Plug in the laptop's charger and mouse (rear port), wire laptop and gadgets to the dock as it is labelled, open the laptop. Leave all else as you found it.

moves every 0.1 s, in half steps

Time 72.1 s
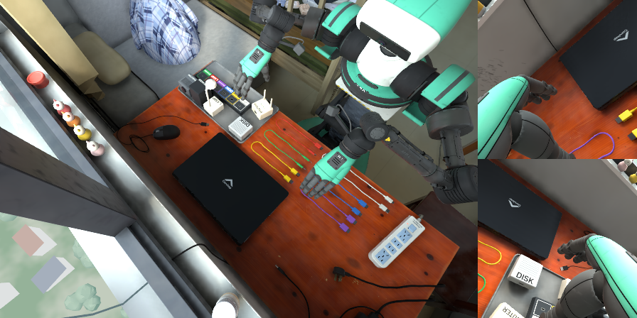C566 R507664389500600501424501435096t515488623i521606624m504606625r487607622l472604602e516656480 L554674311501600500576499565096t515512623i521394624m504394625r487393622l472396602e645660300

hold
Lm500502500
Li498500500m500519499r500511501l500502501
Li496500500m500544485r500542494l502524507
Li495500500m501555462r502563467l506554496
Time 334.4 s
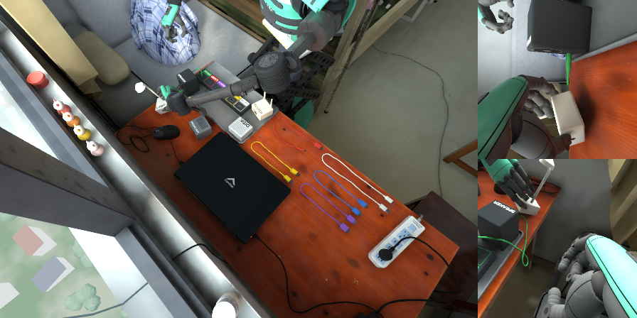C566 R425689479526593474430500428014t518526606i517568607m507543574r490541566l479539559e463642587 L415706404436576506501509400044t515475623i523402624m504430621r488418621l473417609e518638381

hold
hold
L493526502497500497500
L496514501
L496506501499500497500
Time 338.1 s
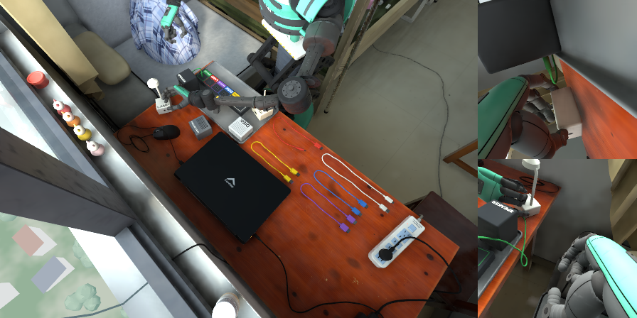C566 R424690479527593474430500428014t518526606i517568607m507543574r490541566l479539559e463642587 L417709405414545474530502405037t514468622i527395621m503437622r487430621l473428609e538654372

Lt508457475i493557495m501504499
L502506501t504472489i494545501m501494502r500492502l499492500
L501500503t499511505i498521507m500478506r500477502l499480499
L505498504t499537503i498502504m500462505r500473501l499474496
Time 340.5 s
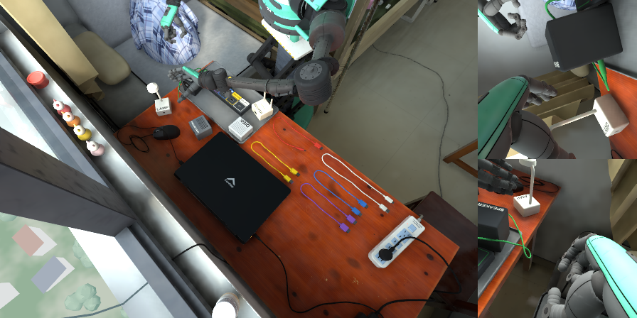C566 R424690479527593474430500428014t517526606i517568607m507543574r490541566l479539559e463642587 L431688409415546472532501405096t515509624i521398625m504397625r488397622l472400605e547630365

L508468513518474502500t500474504i500513503m500508501r500506500l500503501
L509484524523470501500t500496500i500504500m500504500r500502500l500501500
L509494530523470499500i500501499m500504500r500504500l499500500
L509496530524470497500m500502499l500501501
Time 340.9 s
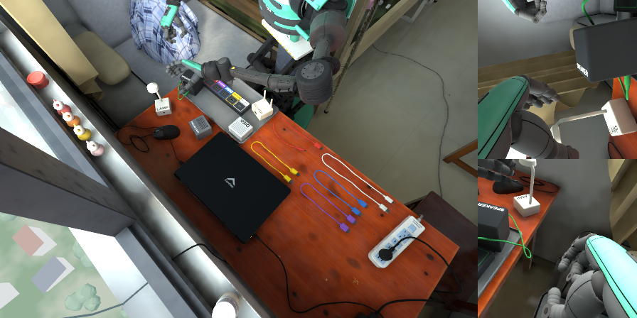C566 R424690479527593474430500428014t517526606i517568607m507543574r490541566l479539559e463642587 L433683413422551463550515415078t515498626i521406626m504403626r488402622l472402605e547631365

L509496530523472493500t500495500i500501500m500503500
L509496530524474489500t501471499i500515501m500510499
L508494528523474486500t500497500i500501500m500501500l500499500
L508496528522476482500t500510499i500496499m500498500l500501500e470476509
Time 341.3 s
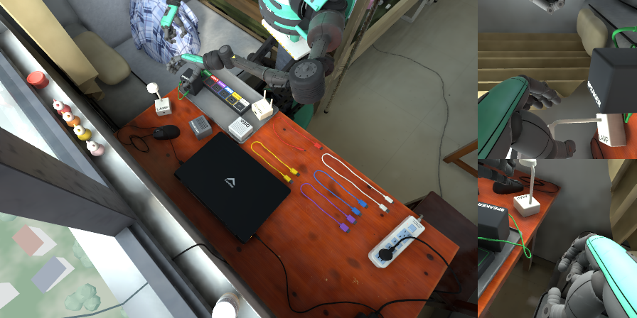C566 R424690479527593474430500428014t518526606i517568607m507543574r490541566l479539559e463642587 L435683418432561459565524428059t515485625i521413627m504409625r488404622l473403606e542632367

L508496528524480478500
L509494526524484476500
L507494525523486474500l499497499
L506494523523490472500
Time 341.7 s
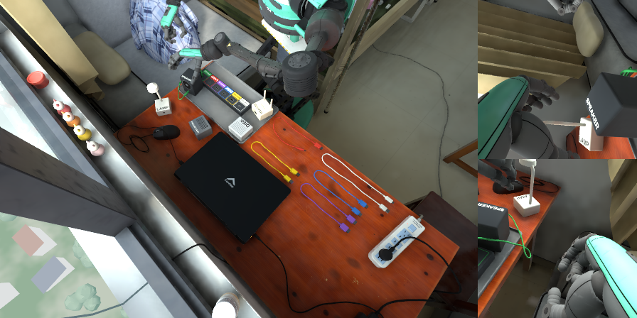C566 R424690479527593474430500428014t517526606i517568607m507543574r490541566l479539559e463642587 L437683425452580463580522444081t515501625i521405626m504405625r488404622l473407608e536626369

L506496523523492472500t500501500
L507496523524496470500
L508496521522498469500
L506496521522502469500e488470511
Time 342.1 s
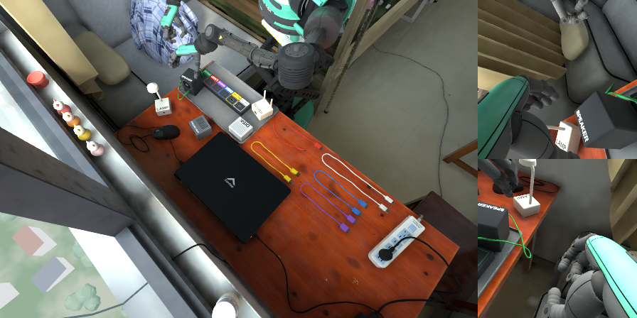C566 R424690479527593474430500428014t518526606i517568607m507543574r490541566l479539559e463642587 L439683430472593476586513450082t515502625i521405626m504405625r488404622l472403606e533621371

L506498521524504470500e488476511
L506498521524504470500e486488510
L507498519523506472500e487496508
L505498516520506477500e487504507
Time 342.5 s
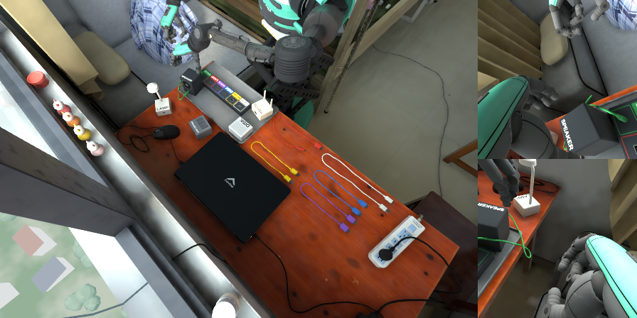C566 R424690479527593474430500428014t517526606i517568607m507543574r490541566l479539559e463642587 L441683434490599491586504449082t515502625i521405626m504405625r488404622l472403606e530617373

L502498513514504481500
L502500507507502490500
hold
hold
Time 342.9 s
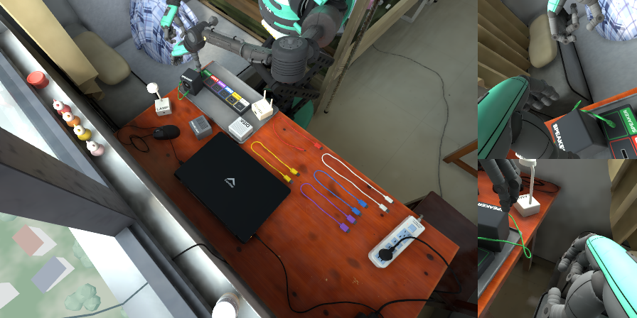C566 R424690479527593474430500428014t517526606i517568607m507543574r490541566l479539559e463642587 L442683437500600500585500447082t515502625i521405626m504405625r488404622l472403606e528619374

hold
L503514499
L505528497
L505542497
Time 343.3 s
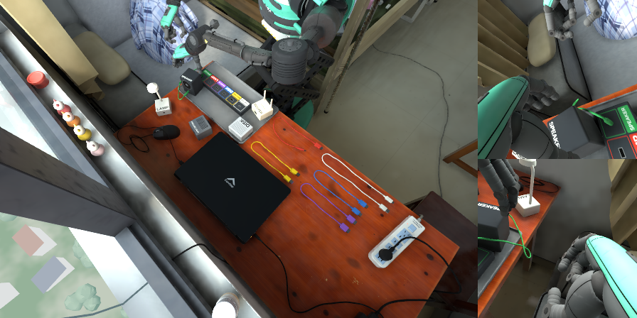C566 R424690479527593474430500428014t518526606i517568607m507543574r490541566l479539559e463642587 L442686436500600500585500447082t515502625i521405626m504405625r488404622l472403606e528620374

L501548498
L500544500
L500534500e495508503
L500522500
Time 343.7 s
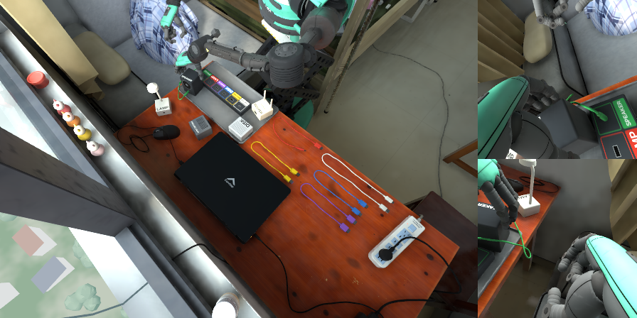C566 R424690479527593474430500428014t518526606i517568607m507543574r490541566l479539559e463642587 L442695436500600500585500447082t515502625i521405626m504405625r488404622l472403606e527623374

L500516500
L502510501
L500506500
hold
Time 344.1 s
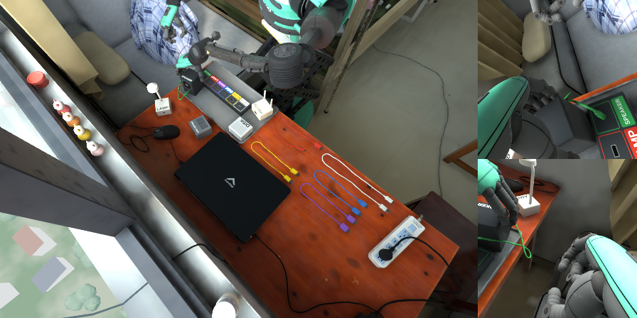C566 R424690479527593474430500428014t518526606i517568607m507543574r490541566l479539559e463642587 L442697436500600500585500447082t515502625i521405626m504405625r488404622l472403606e527624374

hold
hold
Lt500496500i500504500m500505500r500504500l500504502
hold
Lt500496500i500504500m500505500r500504500l500504502
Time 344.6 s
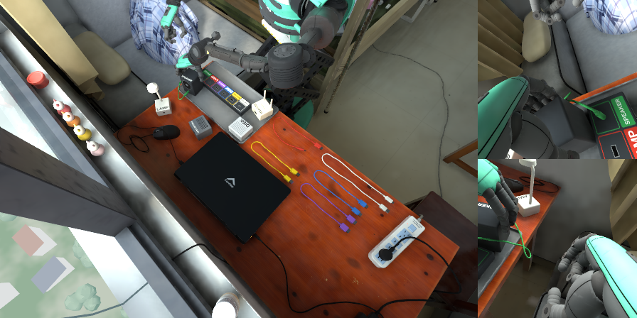C566 R424690479527593474430500428014t518526606i517568607m507543574r490541566l479539559e463642587 L442697436500600500585500447074t515498625i521408626m504410625r488407622l472407608e527624374

Lt500496500i500504500m500505500r500504500l500504501
Lt500496500i500504500m500505500r500505500l500504501
Lt500496500i500504500m499500500r500505500l500505501
Lt500496500i500504500m500499500r500505500l499500500
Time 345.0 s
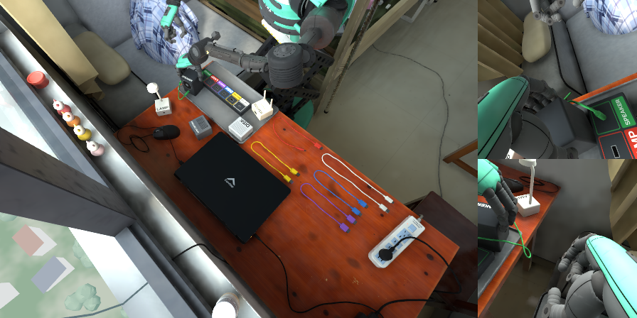C566 R424690479527593474430500428014t518526606i517568607m507543574r490541566l479539559e463642587 L442697436500600500585500447066t515494625i521413625m504412625r488413622l473415610e527624374

Lt500496500i500505500r500505500l499496499
Li500499500r500505500
Lt500491500i500504500m500503500r500501500
Lt502468495i500517499m500509499r500504500l500499500
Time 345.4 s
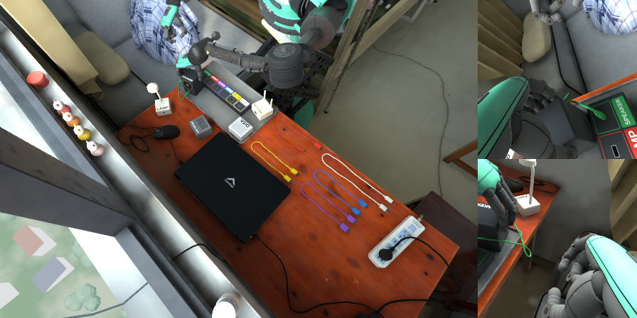C566 R424690479527593474430500428014t518526606i517568607m507543574r490541566l479539559e463642587 L442697436500600500585500447063t515491625i521413625m504413625r487414622l472410609e527624374

Lt504448484i500530495m500515497r500507499l500502501
Lt505443478i499534493m500516497r500509499
Lt505443476i499537491m500519496
Lr501510499
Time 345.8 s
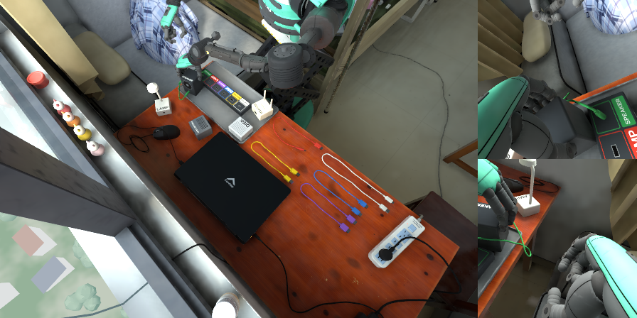C566 R424690479527593474430500428014t517526606i517568607m507543574r490541566l479539559e463642587 L442697436500600500585500447059t516488625i520414625m504414625r487414622l473414610e527624374

hold
hold
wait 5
L497496501500508500500
L493494502498518499500
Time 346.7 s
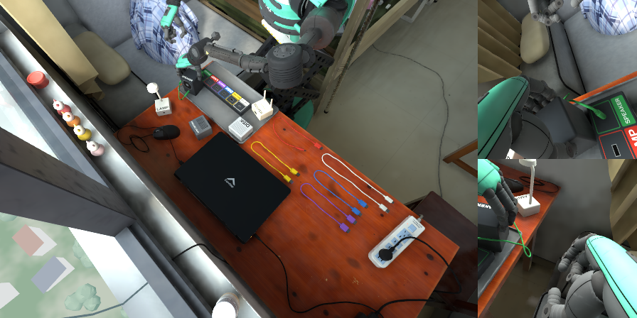C566 R424690479527593474430500428014t517526606i517568607m507543574r490541566l479539559e463642587 L442697436500600500582499443059t517488625i520414625m504414625r487415622l473414610e527625374

L486490504498526499500
L484488505498530499500t502443476
L486488504498528499500
L491490503500520500500
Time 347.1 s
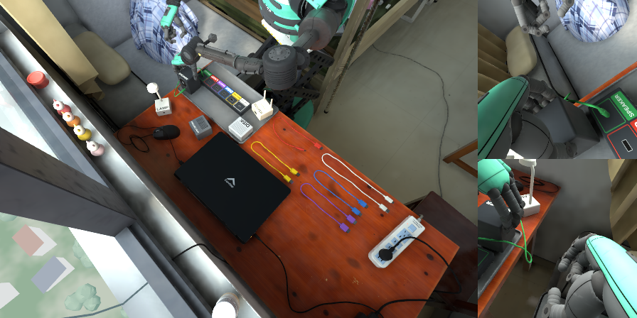C566 R424690479527593474430500428014t517526606i517568607m507543574r490541566l479539559e463642587 L439695437501600498570498428059t516488625i520414625m504414625r487415622l473414610e524628376

L494496500499510502500
L497504501
L500508500
L502506501
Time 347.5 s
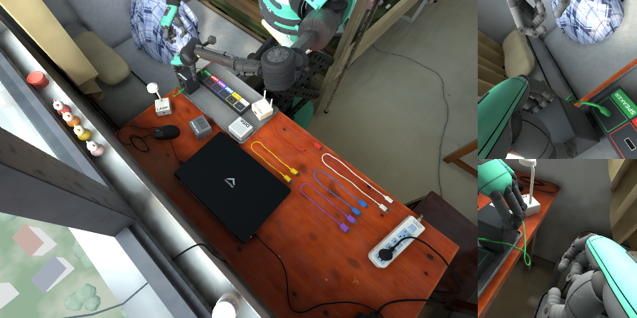C566 R424690479527593474430500428014t517526606i517568607m507543574r490541566l479539559e463642587 L438697437500600498568499427059t516488625i520414625m504414625r487415622l473414610e523629377

L500504500
L500502500
hold
L502502501t502443476
hold
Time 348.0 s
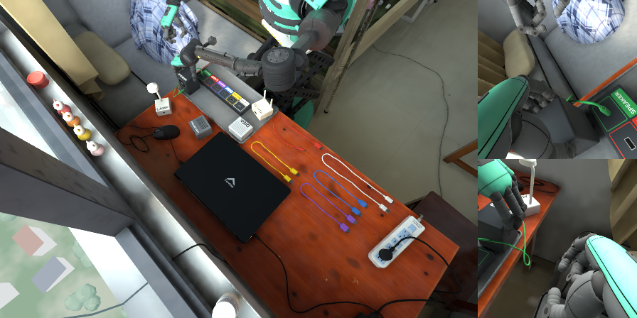C566 R424690479527593474430500428014t518526606i517568607m507543574r490541566l479539559e463642587 L438697437500600498568499427059t515488625i520414625m504414625r487415621l473414610e523630377

hold
L500498500500500500500
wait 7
Lt502444478i500535493m501518497
Lt500471494i501517498m501509499r501504500
Lt501500500i500499500m499500500r500500501l500499500
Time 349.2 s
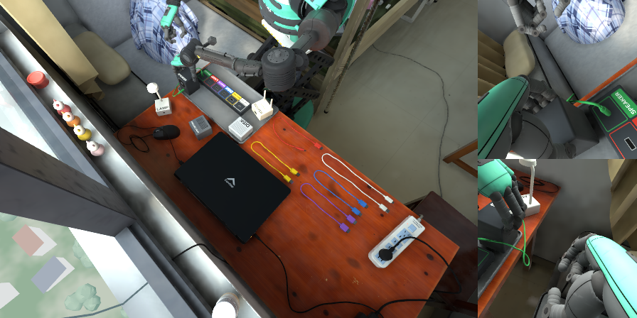C566 R424690479527593474430500428014t518526606i517568607m507543574r490541566l479539559e463642587 L438697437500600498568499427059t515489625i520414625m504414625r487415622l473414610e523630376

Lt500501500m500499500r500499500
Lt500501500i499498500m500498500r500498500l500498499
Lt500500499i500498500m500498500r500497499l500498499
Lt500501500i500497500m500497500r500496500l500496499
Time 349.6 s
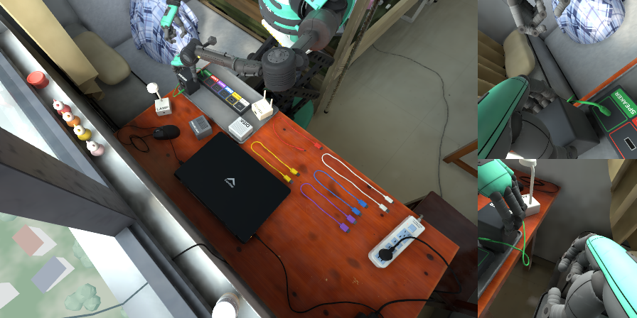C566 R424690479527593474430500428014t518526606i517568607m507543574r490541566l479539559e463642587 L438697437500600498568499427065t515493624i520412625m504412625r487413622l473412609e523630376

Lt500508499i500492500m500491500r500492500l500492497
Lt500512499i501490500m500489500r500490500l500489496
Lt500507500i501494500m500493500r500494500
Lt500501501i501499500m500499500r500499500l499496498
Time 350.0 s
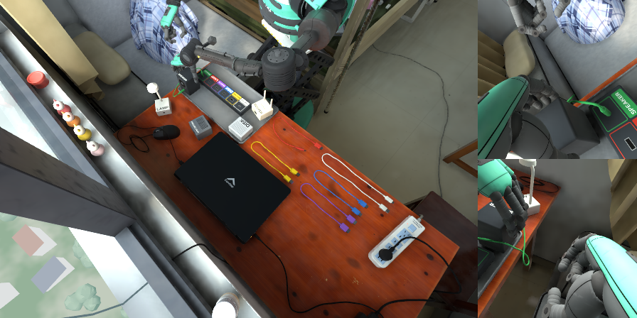C566 R424690479527593474430500428014t518526606i517568607m507543574r490541566l479539559e463642587 L438697437500600498568499427085t515502624i521403625m503402625r487403622l473401605e523630376

Lt500497501i500503500m500503500r500503500l499500500
Li500504500m500504500r500504500l500502501
Lt500498500i500504500m500504500l500503502
Li500502500l500504502
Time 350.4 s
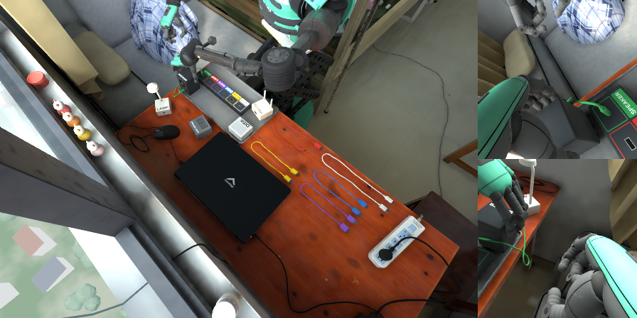C566 R424690479527593474430500428014t517526606i517568607m507543574r490541566l479539559e463642587 L438697437500600498568499427078t515500624i521407625m504406625r487406622l472402606e523630376

Ll500504502
Ll500502501
Lt500501500i500499500
L502486501t500506500i500494500m500494500r500494500l500495498
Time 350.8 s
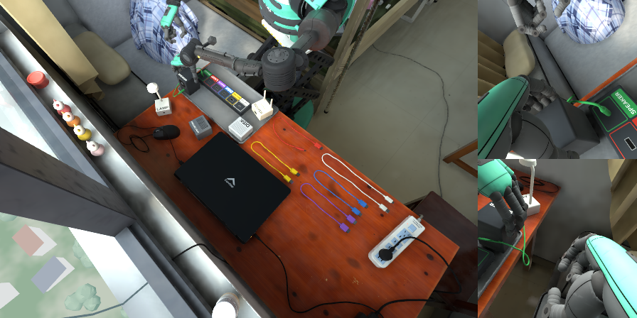C566 R424690479527593474430500428014t518526606i517568607m507543574r490541566l479539559e463642587 L438697437500600498568499427077t515499624i521407625m504407625r487407622l472406607e523630376

L502462501t500508500i500492500m500492500r500492500l500494497
L502432501
L502410501
L506410481501502498500e517462493
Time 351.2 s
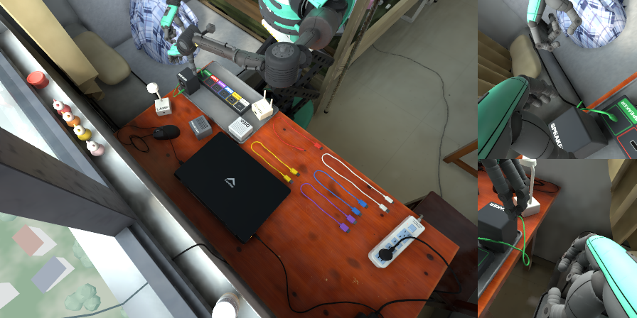C566 R424690479527593474430500428014t518526606i517568607m507543574r490541566l479539559e463642587 L439682437499600498568499426093t515507624i521399625m504399625r487399622l473402606e524625376

L515426452501506498500
L521458425501508498500
L527492408500508500500
L529514400500508500500
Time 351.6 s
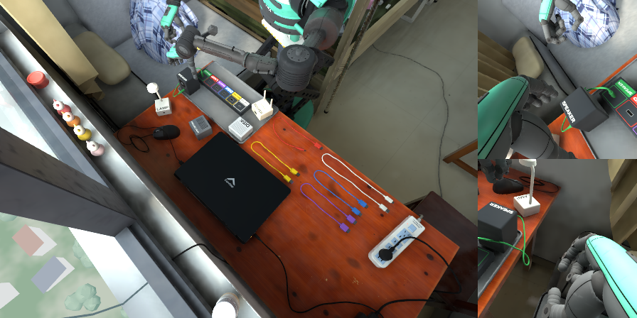C566 R424690479527593474430500428014t518526606i517568607m507543574r490541566l479539559e463642587 L443675423500600498564499423093t515507624i521399625m504399625r487399622l473402606e533624371

L532520399501508498500e548520475
L529518400501508498500e544516480
L529518400501508498500e541516483
L529518400500510500500e533516487
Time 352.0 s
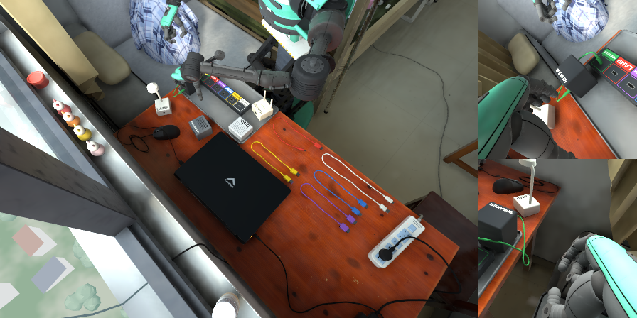C566 R424690479527593474430500428014t517526606i517568607m507543574r490541566l479539559e463642587 L450679399500600499559499419093t515507624i521399625m504399625r487399622l473402606e543628366

L531522401501510498500e530516491
L529534408501508498500e525518493
L522554421500506500500e514522496
L515562446500504500500
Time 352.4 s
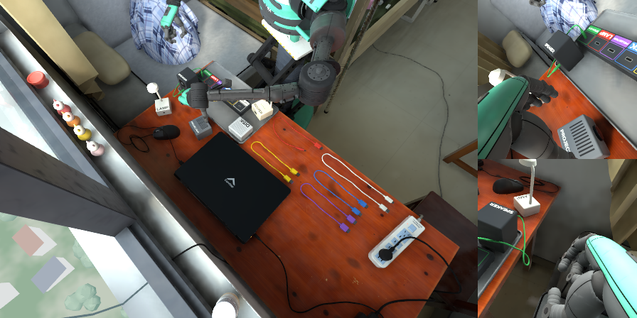C566 R424690479527593474430500428014t517526606i517568607m507543574r490541566l479539559e463642587 L456688381500600500554500416093t515507624i521399625m504399625r487399622l473402606e548632365

L508558475
L501540496
L499518502
hold
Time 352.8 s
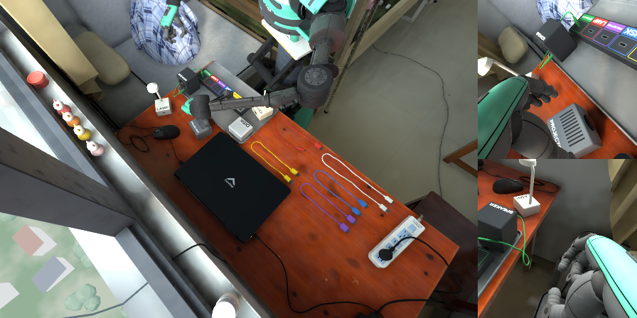C566 R424690479527593474430500428014t518526606i517568607m507543574r490541566l479539559e463642587 L456695380500600500554500416093t515507624i521399625m504399625r487399622l473402606e548635365

hold
L500500500
L500512500
L500528500500502500500
L498546499
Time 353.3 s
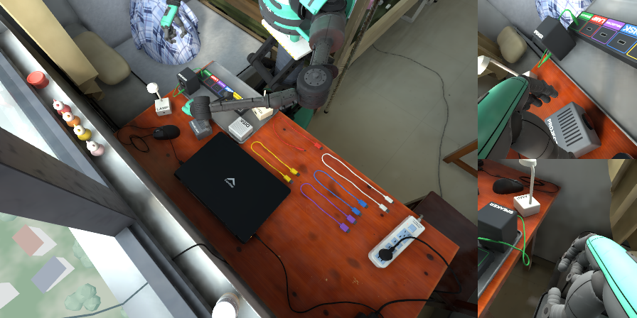C566 R424690479527593474430500428014t518526606i517568607m507543574r490541566l479539559e463642587 L456698380500600500554500416093t515507624i521399625m504399625r487399622l473402606e547637365

L498552499
L500546500
L500534500
L500524500e495502503
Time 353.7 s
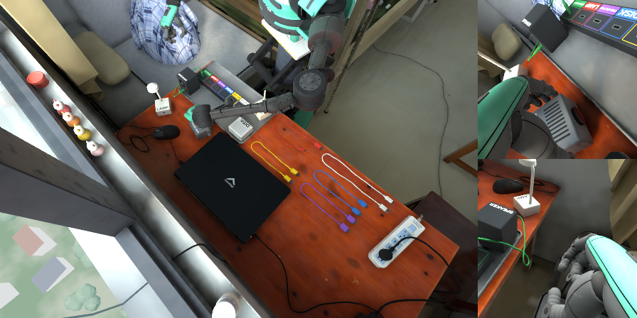C566 R424690479527593474430500428014t517526606i517568607m507543574r490541566l479539559e463642587 L456707380500600500553500415093t515507624i521399625m504399625r487399622l473402606e546641366

L500516500
L500508500
L502506501
hold
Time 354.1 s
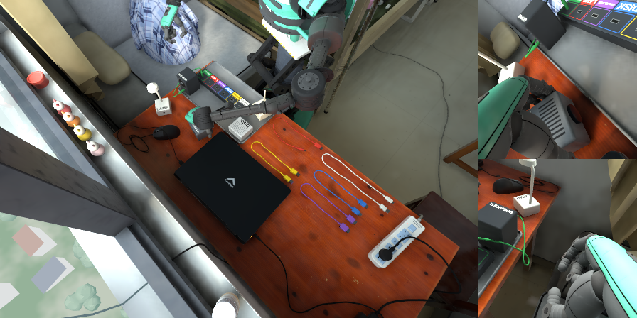C566 R424690479527593474430500428014t517526606i517568607m507543574r490541566l479539559e463642587 L456710380500600500553500415093t515507624i521399625m504399625r487399622l473402606e545641366

L500500500
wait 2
Lt500497500i500503500m500503500r500502500l500503502
Lt500495500i500505500m500505500r500505500l500505502
Li500505500m500505500
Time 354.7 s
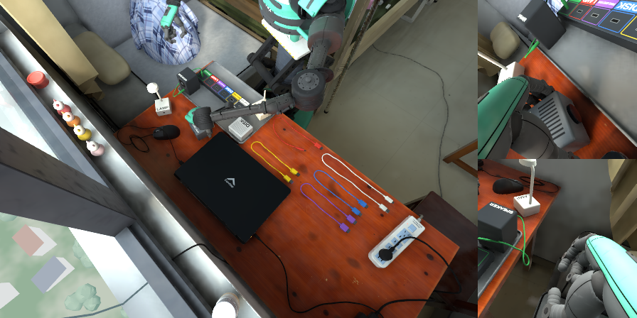C566 R424690479527593474430500428014t517526606i517568607m507543574r490541566l479539559e463642587 L456710380500600500553500415087t515504625i521403625m504402625r487401622l473405607e545641366

Lt500496500i500505500m500505500r500505500l499498499
Lt500496500i500505500m500505500r500505500
Lt500495500i500505500m500505500r500505500
Lt500496500i501500500m501500500r500505500
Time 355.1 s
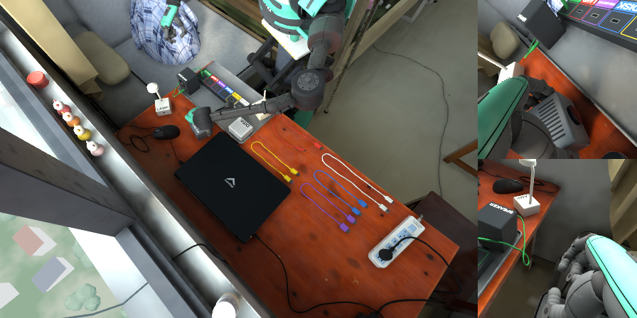C566 R424690479527593474430500428014t518526606i517568607m507543574r490541566l479539559e463642587 L456710380500600500553500415075t515498625i521408625m504408625r487408622l472403606e545641366

Lt500496500i500499500m500499500r500505500
Lt500491500i500506500m500503500r500501500l500510504
Lt501467497i499519500m500510500r500504500l501511504
Lt504446487i499530497m500517498r501508500l501510503
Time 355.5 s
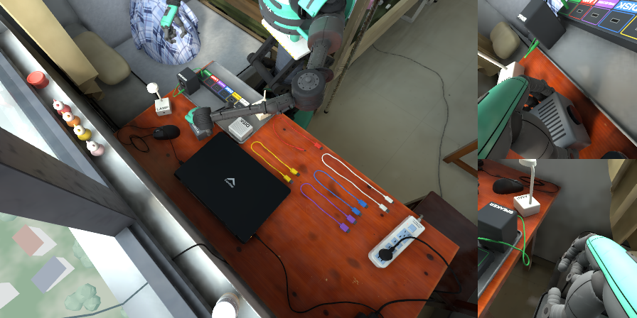C566 R424690479527593474430500428014t518526606i517568607m507543574r490541566l479539559e463642587 L456710380500600500553500415070t516495625i521410625m504410625r487410622l472409609e545641366

Lt504440481i499534496m500517498r501509500l501505501
Lt504439479i500535495m501518497r501509500
Lt502440479m501519497r501509500
Li500536494l501504501
hold
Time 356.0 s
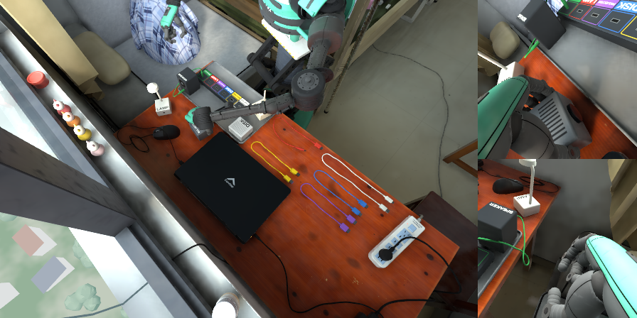C566 R424690479527593474430500428014t517526606i517568607m507543574r490541566l479539559e463642587 L456710380500600500553500415069t518494625i520410625m504410625r487411622l472411609e545641366

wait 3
Lt500440479
hold
hold
L500486500
L502470501
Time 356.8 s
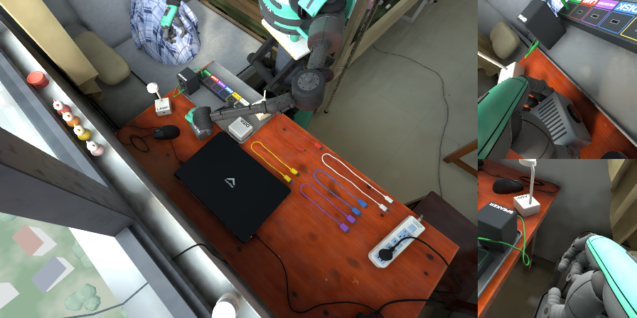C566 R424690479527593474430500428014t517526606i517568607m507543574r490541566l479539559e463642587 L456709380500600500553500416069t518494625i520410625m504410625r487411622l472411609e545641366

L500452500t499440479l501503501
L502444501
L506444495
L510448487
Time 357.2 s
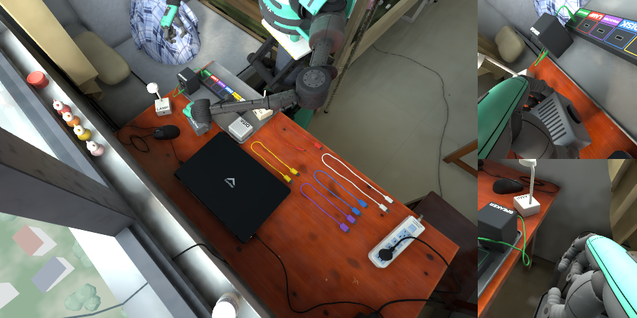C566 R424690479527593474430500428014t517526606i517568607m507543574r490541566l479539559e463642587 L457698379500600500553500415069t517494625i520410625m504410625r487410622l472410609e547637365

L519462472
L526474464
L525484466e521490494
L518488474t499440479i500536495m501519497l501503501e514490496
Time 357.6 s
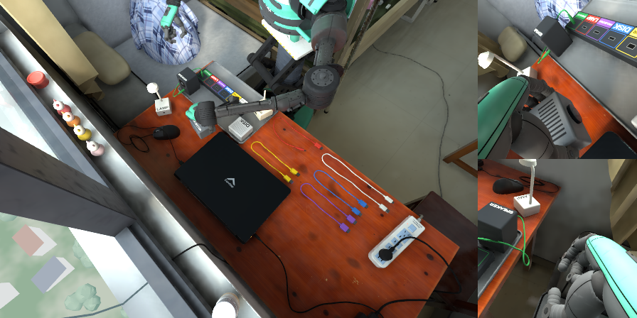C566 R424690479527593474430500428014t518526606i517568607m507543574r490541566l479539559e463642587 L461694372500600500553500415069t517494625i520410625m504410625r487410622l472410609e552635364

hold
L503494497
hold
hold
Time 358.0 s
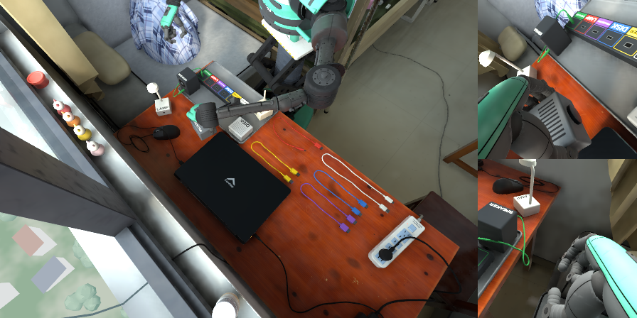C566 R424690479527593474430500428014t518526606i517568607m507543574r490541566l479539559e463642587 L462693371500600500553500415069t515494625i521410625m504410625r487410622l472409608e553635364

R510498476500496500500t499497500i499503500 L500472500
R518500449500492500500t499494500i499506500 L501448503500502500500
R526500424500488500500 L513432510500510500500
R530500409500486500500 L527436521500520500500
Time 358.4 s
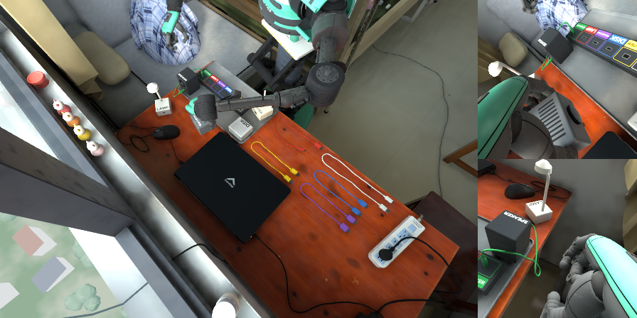C566 R427690470528593475434500425022t517522606i517573608m507543574r490541566l479539559e459653580 L463685372500600500551500414069t515494625i521410625m504410625r487410622l472408608e553632364

R533498401500486500500 L537460528499528502500
R533498401500486500500 L542490534500532500500e518494497
R535498402500484500500 L543510536500536500500e515498498
R535498402500484500500 L543514536500536500500e515502498
